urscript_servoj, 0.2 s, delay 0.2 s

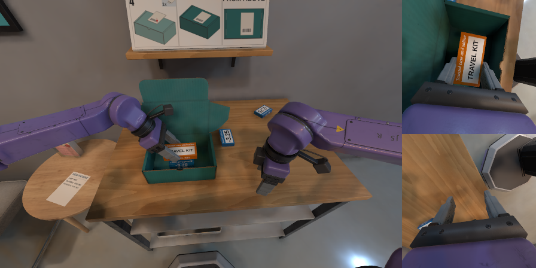R joints 142 65 59 137 83 106 144, 335 -205 77, 0 0 -100, -93 38 0, 68. L joints 113 48 76 111 104 70 -55, 461 54 80, 0 -55 -84, -100 0 0, 55. Torso joints 466. Base. Head -5 45. Camera 131 -7 484, 70 -6 -71, -8 -100 0
servoj([2.4850, 1.1345, 1.0216, 2.3883, 1.4459, 1.8478, 2.5122]) # right
rq_move(70) # right
servoj([1.9736, 0.8448, 1.3264, 1.9321, 1.8234, 1.2255, -0.9569]) # left
rq_move(105) # left
set_torso([0.466])
set_base([0.000, 0.000, 0.0000])
set_head([-0.0829, 0.7888])

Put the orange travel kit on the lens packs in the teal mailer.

servoj([1.9380, 0.8468, 1.3048, 1.9450, 1.8031, 1.1757, -0.9469]) # left
rq_move(130) # left
set_base([0.000, 0.000, -0.0001])
set_head([-0.0799, 0.7889])
